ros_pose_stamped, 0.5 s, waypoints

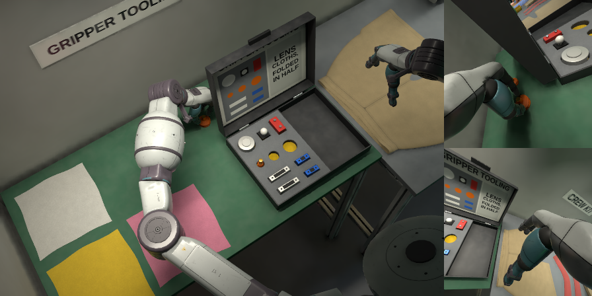R 705 -201 328, 0 0 -100, 100 0 0, 119, tips 21 -14 152, 30 130 154, 6 130 155. L 931 298 43, 0 0 -100, -46 89 1, 14, tips 21 -34 154, 23 -82 155, 9 -54 93. Base. Camera -17 433 1490, 48 -10 -87, -27 -96 -4
right_pose: {position: {x: 0.7053, y: -0.2011, z: 0.3281}, orientation: {x: -0.707, y: -0.707, z: 0.000, w: 0.000}}
right_gripper: {position: 0.1190}
right_thumb: {thumb_x: 0.0213, thumb_y: -0.0136, thumb_z: 0.1519}
right_index: {index_x: 0.0300, index_y: 0.1296, index_z: 0.1536}
right_middle: {middle_x: 0.0057, middle_y: 0.1303, middle_z: 0.1545}
left_pose: {position: {x: 0.9306, y: 0.2985, z: 0.0433}, orientation: {x: 0.238, y: -0.971, z: -0.002, w: 0.002}}
left_gripper: {position: 0.0139}
left_thumb: {thumb_x: 0.0210, thumb_y: -0.0338, thumb_z: 0.1535}
left_index: {index_x: 0.0228, index_y: -0.0823, index_z: 0.1547}
left_middle: {middle_x: 0.0086, middle_y: -0.0541, middle_z: 0.0929}
base: {forward: 0.0000, left: 0.0000, turn_left: 0.000}

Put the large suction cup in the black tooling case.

right_pose: {position: {x: 0.7051, y: -0.2011, z: 0.3278}, orientation: {x: -0.707, y: -0.707, z: 0.000, w: 0.000}}
left_pose: {position: {x: 0.9304, y: 0.2984, z: 0.0436}, orientation: {x: 0.238, y: -0.971, z: -0.002, w: 0.001}}
left_gripper: {position: 0.0046}
left_thumb: {thumb_x: 0.0211, thumb_y: -0.0413, thumb_z: 0.1535}
left_index: {index_x: 0.0228, index_y: -0.0773, index_z: 0.1547}
left_middle: {middle_x: 0.0086, middle_y: -0.0542, middle_z: 0.0922}
